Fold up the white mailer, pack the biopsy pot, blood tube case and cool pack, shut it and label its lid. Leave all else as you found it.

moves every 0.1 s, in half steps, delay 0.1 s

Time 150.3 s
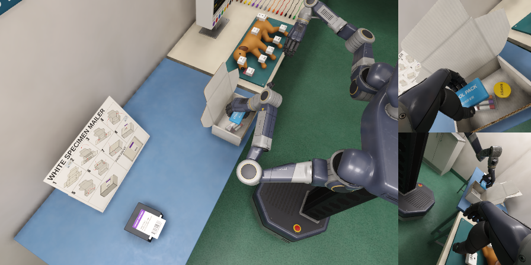C561 R626735512495599491453490412071t515504625i521589625m504590625r487589622l473592608e689699487 L547745418500600501587500451051t515488625i520422625m503422626r488421622l473426609e548718332

L500544497
L497562497e509526489
L500574497500500500500e512530489
L500574497e513534487
L501564498e512530492
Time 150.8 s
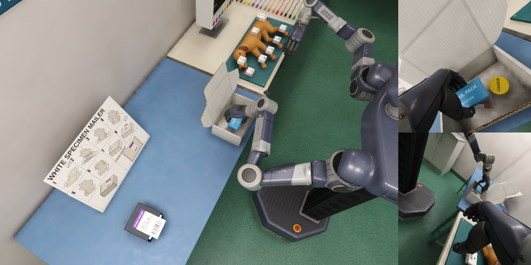C561 R626735512495599491453490412071t515504625i521589625m504590625r487589622l473592608e689699487 L546763418500600500587500451051t515488625i520422625m503422626r488421622l473426609e550726329

L503546497
L501528496
L500512497
Li500509499m501505499r499501500
hold
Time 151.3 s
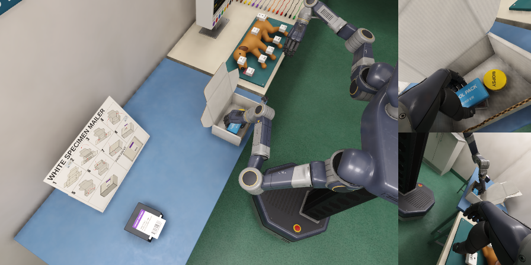C561 R626735512495599491453490412071t515504625i521589625m504590625r487589622l473592608e689699487 L546770418500600500587500451051t515488625i521422625m504422626r488421622l473426609e552729328

hold
Lt500492499i500504499m500503499r500501500
Lt500501500i499500500m499500500r501500500
Lt500501500i500498500m500498500r501498500l500498500
Lt500502500i500497500m500497500r500497500l500497500
Lt500503500i500496500m500496500r500495500l500495500
Lt500504500i500496500m500496500r500496500l500496500
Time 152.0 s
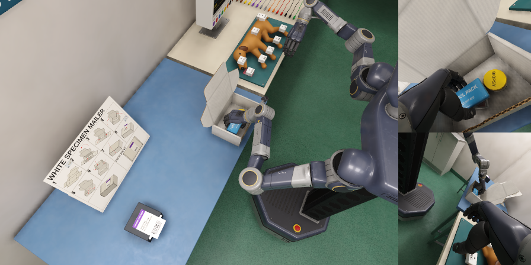C561 R626735512495599491453490412071t515504625i521589625m504590625r487589622l473592608e689699487 L547770418500600500587500451058t515491625i520419625m504419625r488418622l473422609e552729328

Lt500501500m500496500r500497500l500494500
Lm500498500
Lt500498500l500496500
Ll500496500
hold
Ll500498500
hold
R489500485t500506500i500492500m500492500r500492500l500492501 L500484497t500498500i501501500m500501500r499501500l500501500
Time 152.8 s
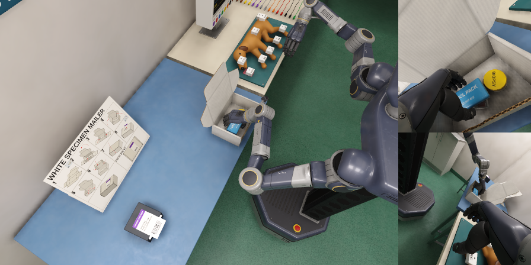C561 R626735512495599491453490412071t515504625i521589625m504590625r487589622l473592608e689699487 L547770418500600500587500451061t515491625i520416625m504415625r488415622l473413609e552729328

R467504465t500509500i500488500m500488500r500488500l500488501 L500458497t500493500i500504500m500502500
R446508446t500509500i500488500m500488500r500488500l499488500 L501432498t500498500i500501500m500501500e487468513
R431510430t500509500i500488500m500488500r500488500l499490500e485514503 L501416498t500501500e483456514
R423512421t500509500i500489500m500489500r500489500l500490500e477514502 L499414486e484458507
R420512421500502500500t500509500i500495500m500495500r500494500l500495500e469516503 L495420468e486466489
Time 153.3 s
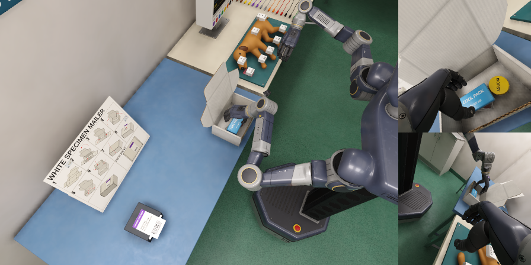C561 R615737501495600491453490412047t515514625i521575626m504576625r487576622l472577609e687702487 L546757418500600500587500451056t515488625i521418625m504417625r487416622l473414609e549723330

R420512421r500496500l500496500e462514505 L487438440e492478460
R419512418t501511498i500492499m500495499e455512504 L479464413e498496423
R421512420t500504500i500498500m500497500e451512503 L475484394e509508401
R420510421t501510498i500495499m500497499e445510501 L476490390e520514397
R421512423499502502500t500499500i500503500m500501500e440508500 L479488403e525512407
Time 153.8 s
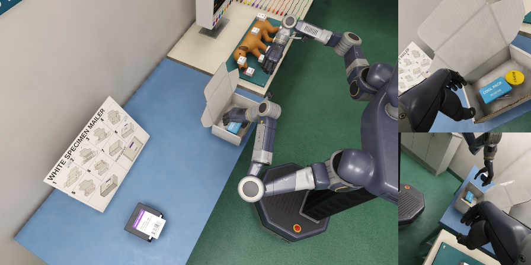C561 R592741480496600491452490413024t515527624i521565625m504567625r487568622l472570609e676705488 L542743400500600500587500451058t515490625i521417625m504416625r487416622l473414609e548719314

R421514423t500499500i500502500e436506496 L484492422e524508427
R421514423e430502494 L491494448
R420512424 L496498476
R429512432
R443510443
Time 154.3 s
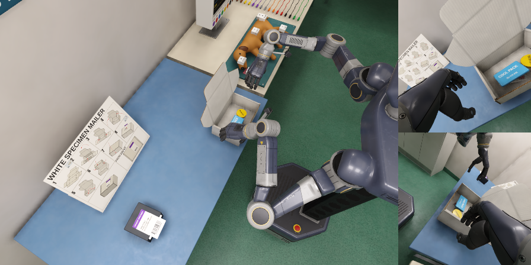C561 R568745457496599491452490413026t515527624i521567625m504568625r487568622l472570609e654707486 L538741382500600501587500451058t515490625i521417625m504416625r487416622l473414609e553721297

R464504462e465500489
R486500483e485494496
L503498500
hold
hold
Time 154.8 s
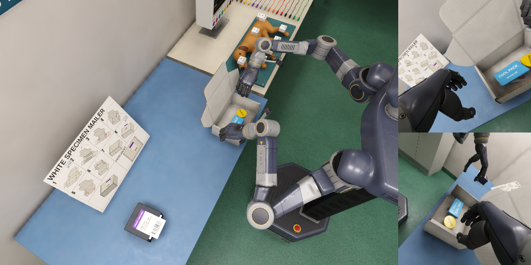C561 R561746450495599491451490413026t515527624i521567625m504568625r487568622l472570609e649706485 L538742382500600500587500451058t515490625i521417625m504416625r487416622l473414609e553721297

hold
hold
R504498501
hold
R502500501
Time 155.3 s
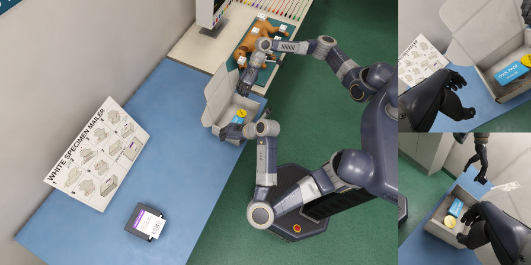C561 R561746450495599491451490413026t515527624i521567625m504568625r487568622l472570609e649707485 L538742382500600500587500451058t515490625i521417625m504416625r487416622l473414609e553721297

hold
hold
hold
R503498497e495528493
Re489554485
Re484562479
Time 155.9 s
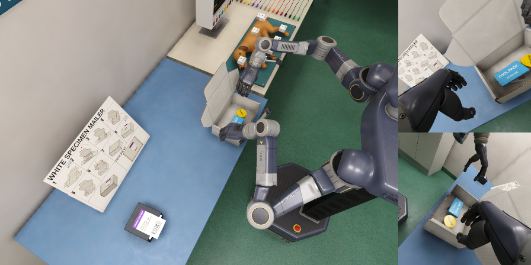C561 R561746450495599491451489413026t515527624i521567625m504568625r487568622l472570609e648713484 L538742382500600500587500451058t515490625i521417625m504416625r487416622l473414609e553721297

Re482560475
Re482556472
Re479552469
Re475548467
R501498498e474546463
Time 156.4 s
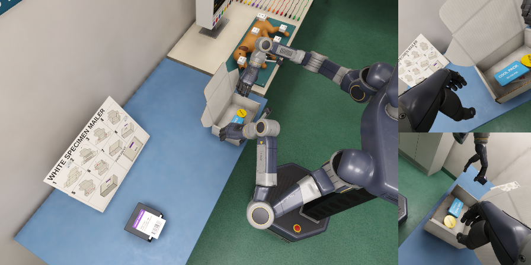C561 R561746450495599490451489413026t515527624i521567625m504568625r487568622l472570609e645725478 L538741383500600500587500451058t515490625i521417625m504416625r487416622l473414609e553721297

Re472540462
Re472536462
Re472534459
Re472526462
hold
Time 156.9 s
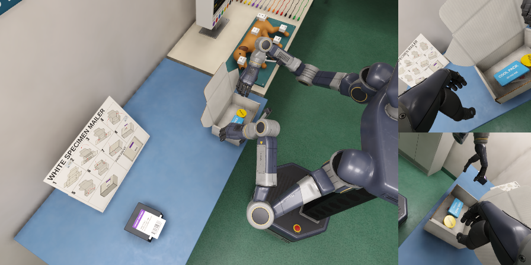C561 R561746450495599490451489413026t515527624i521567625m504568625r487568622l472570609e637737467 L538742382500600500587500451058t515490625i521417625m504416625r487416622l473414609e553721297

R503500500
hold
R502498501
hold
L490500497504500498500
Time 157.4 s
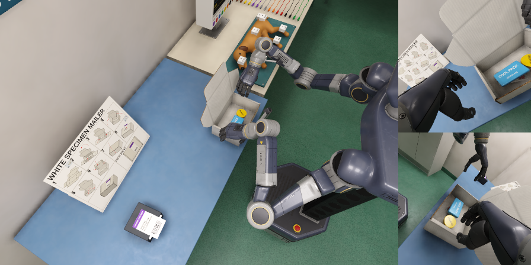C561 R561746451495599491451489413026t515527624i521567625m504568625r487568622l472570609e636738465 L538742383500600500587500451058t515490625i521417625m504416625r487416622l473414609e553721297

L462500492511502493500
L439494489523502488500
L426478489538500482500
L424462492547498477500
L430458494548492470500e516522493
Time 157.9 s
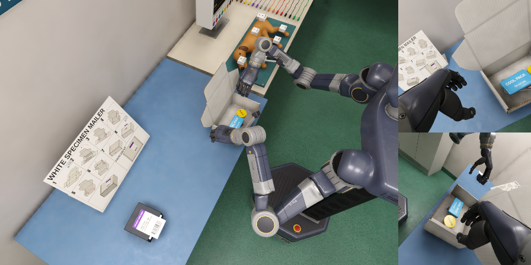C561 R561746450495599491451490413026t515527624i521567625m504568625r487568622l472570609e636738465 L524738381512597522587501450058t515490625i521417625m504416625r487416622l473414609e560729291

L433470497545486464500
L420494497539482462500
L408516502536482462500
L405532512537486468500
L409536529541494479500
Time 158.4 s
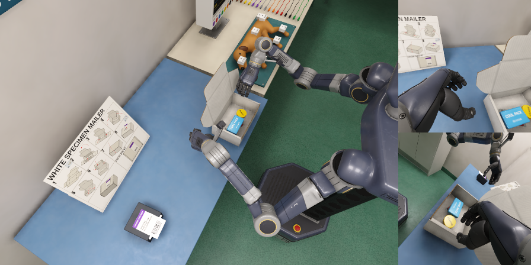C561 R561746450495599491451490413026t515527624i521567625m504568625r487568622l472570609e636738465 L505734382534575557591489460058t515490625i521417625m504416625r487416622l473414609e560733295

L419528548549504488500
L437518557551510495500
L456508554541510500500
L474500541529508503500
L492498519516504503500
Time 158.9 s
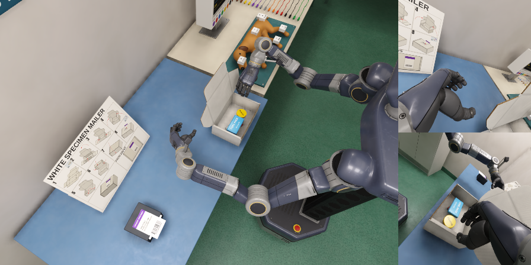C561 R561746451495599491451490413026t515527624i521567625m504568625r487568622l472570609e636738465 L484740395545541579588496452058t515490625i521417625m504416625r487416622l473414609e556735313

L502498504504500501500
hold
hold
hold
hold
L503498503
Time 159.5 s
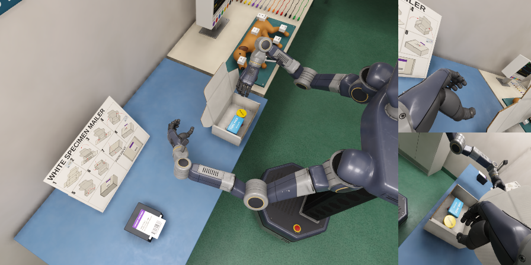C561 R561746450495599491451490413026t515527624i521567625m504568625r487568622l472570609e636738465 L483740398546536581587500451058t515490625i521417625m504416625r487416622l473414609e555734317

L505496504
hold
L503498500
hold
R503500500t500502500i500499500m500498500r500497500l500497500 L504498501
R503516497500502500500t500506499i500498500m500499500 L514498517e500502500
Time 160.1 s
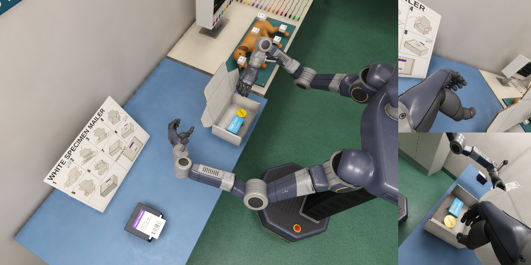C561 R561746450495599491451490413026t515527624i521567625m504568625r487568622l472570609e636738465 L483739398546536581587500451058t515490625i521417625m504416625r487416622l473414609e555734317

R503536497t500501500i500499500l500498500 L526498537
R504550498t500506499i500497500m500499500l500499500 L532498547
R503554500t501517495i500491498m500495499 L533500545500502500500
R503548500t500499500i501500500m501500500 L523498529
R501538498t500494502i500502501m500499501 L510498510
